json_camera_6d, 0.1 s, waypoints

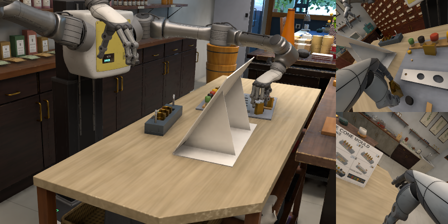R -142 -156 1088, -5 95 31, 81 22 -54, 104, tips 9 -10 133, 25 112 135, 6 113 135, -11 113 131. L 383 -36 1605, -5 95 31, 84 -13 53, 28, tips 14 -20 134, 16 -81 136, 7 -47 80, -11 -43 71. Base. Camera 1337, 4 -95 -31
{"right": {"position": [-0.142, -0.156, 1.088], "rotation": [0.578, -0.227, 0.784, 0.815, 0.215, -0.538], "gripper": 0.104, "thumb": [0.009, -0.010, 0.133], "index": [0.025, 0.112, 0.135], "middle": [0.006, 0.113, 0.135], "ring": [-0.011, 0.113, 0.131]}, "left": {"position": [0.383, -0.036, 1.605], "rotation": [-0.542, -0.285, 0.791, 0.839, -0.129, 0.528], "gripper": 0.028, "thumb": [0.014, -0.020, 0.134], "index": [0.016, -0.081, 0.136], "middle": [0.007, -0.047, 0.080], "ring": [-0.011, -0.043, 0.071]}, "base": [0.000, 0.000, 0.000]}

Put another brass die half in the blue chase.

{"right": {"position": [-0.142, -0.156, 1.088], "rotation": [0.581, -0.225, 0.782, 0.813, 0.215, -0.542], "gripper": 0.104, "thumb": [0.009, -0.010, 0.133], "index": [0.025, 0.112, 0.135], "middle": [0.007, 0.113, 0.135], "ring": [-0.011, 0.113, 0.131]}, "left": {"position": [0.383, -0.036, 1.604], "rotation": [-0.535, -0.286, 0.795, 0.843, -0.126, 0.523], "gripper": 0.029, "thumb": [0.013, -0.020, 0.134], "index": [0.016, -0.081, 0.136], "middle": [0.007, -0.047, 0.080], "ring": [-0.011, -0.043, 0.071]}, "base": [0.000, 0.000, -0.001]}
